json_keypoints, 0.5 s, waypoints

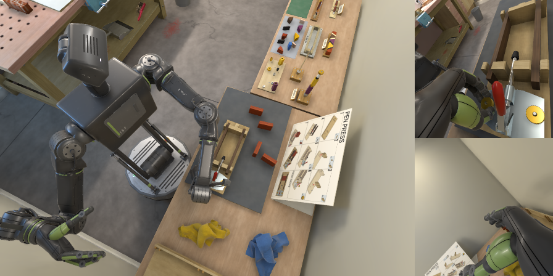R 376 -320 422, 47 88 -9, 88 -47 5, 96, tips 15 -12 123, 21 106 124, 4 106 125, -13 107 122, -28 104 102. L 457 44 50, 8 11 -99, 79 -61 -1, 16, tips 18 -32 124, 23 -63 125, 6 -62 124, -10 -40 63, -21 -39 58. Base. Camera 621 -127 1030, -26 30 -92, 79 61 -2
{"right": {"points": [318.8, -425.6, 432.8, 324.5, -293.1, 419.5, 426.7, -347.8, 424.9], "thumb": [15.0, -12.0, 123.1], "index": [21.1, 105.6, 124.2], "middle": [4.0, 106.3, 125.3], "ring": [-12.5, 106.7, 121.6], "little": [-28.1, 104.4, 102.2]}, "left": {"points": [447.4, 31.0, 168.6, 470.8, 32.8, 49.5, 442.3, 54.9, 49.7], "thumb": [18.4, -31.6, 123.6], "index": [23.3, -63.1, 124.6], "middle": [5.9, -62.2, 124.0], "ring": [-9.6, -40.0, 63.3], "little": [-21.0, -38.8, 57.6]}, "base": [0.0, 0.0, 0.000]}

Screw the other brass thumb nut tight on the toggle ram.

{"right": {"points": [317.9, -425.2, 433.4, 323.7, -292.7, 419.9, 425.9, -347.4, 425.6]}, "left": {"points": [441.4, 38.8, 169.9, 459.4, 35.5, 50.9, 452.6, 54.5, 51.0], "thumb": [15.6, -59.0, 112.6], "index": [21.6, -48.6, 119.8], "middle": [5.7, -52.3, 119.7], "ring": [-9.5, -40.0, 57.6], "little": [-20.5, -39.6, 53.0]}, "base": [0.0, 0.0, 0.001]}
